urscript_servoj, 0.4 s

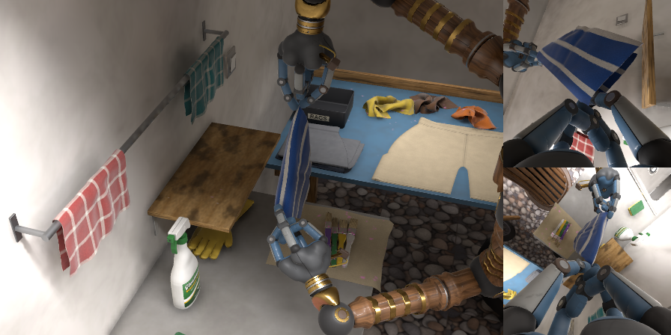R joints 33 105 -68 107 109 -101 79, 586 -45 1458, 5 7 -100, 100 -1 5, 0, tips 0 -3 174, -25 0 111, 8 13 180, 18 0 144. L joints 82 -34 -49 120 92 -82 -54, 591 92 1226, 64 -62 45, -11 -66 -74, 0, tips 0 5 175, -27 0 110, 0 -14 180, 12 0 139. Torso joints 506. Base. Camera 279 1205 2206, 27 -76 -59, -95 -32 -1
servoj([0.5835, 1.8337, -1.1842, 1.8700, 1.9094, -1.7636, 1.3869]) # right
rq_move(255) # right
set_thumb([0.000, -0.003, 0.174]) # right
set_index([-0.025, 0.000, 0.111]) # right
set_middle([0.008, 0.013, 0.180]) # right
set_ring([0.018, 0.000, 0.144]) # right
servoj([1.4242, -0.5886, -0.8601, 2.0906, 1.5990, -1.4362, -0.9449]) # left
rq_move(255) # left
set_thumb([0.000, 0.005, 0.175]) # left
set_index([-0.027, 0.000, 0.110]) # left
set_middle([0.000, -0.014, 0.180]) # left
set_ring([0.012, 0.000, 0.139]) # left
set_torso([0.506])
set_base([0.000, 0.000, 0.0000])

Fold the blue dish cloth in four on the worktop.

servoj([0.6110, 1.8021, -1.1783, 1.8977, 1.9068, -1.7436, 1.3859]) # right
set_thumb([0.000, -0.002, 0.173]) # right
set_index([-0.026, 0.000, 0.114]) # right
set_middle([0.007, 0.009, 0.178]) # right
set_ring([0.026, 0.000, 0.134]) # right
servoj([1.4259, -0.4543, -0.8916, 2.1418, 1.5299, -1.4749, -0.8943]) # left
set_thumb([0.000, 0.001, 0.173]) # left
set_index([-0.026, 0.000, 0.114]) # left
set_middle([0.000, -0.006, 0.176]) # left
set_ring([0.018, 0.000, 0.129]) # left
set_base([0.000, 0.000, 0.0004])
